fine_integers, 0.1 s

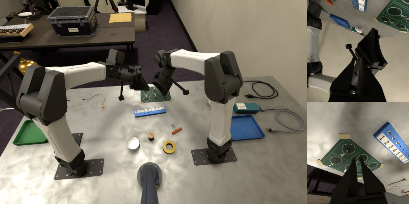R 401 -121 857, 9 24 -97, -84 54 6, 12. L 377 -18 942, -12 -94 -32, 98 -7 -19, 12. Camera -86 -7 1437, 60 -6 -80, -9 -100 0
40116,-12052,85688,-13993,25767,2544,1195,37677,-1812,94203,14405,15454,-12397,1229

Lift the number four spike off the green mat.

41550,-12761,85072,-11541,27412,1359,1195,37252,-2276,94285,14599,15116,-12413,1228
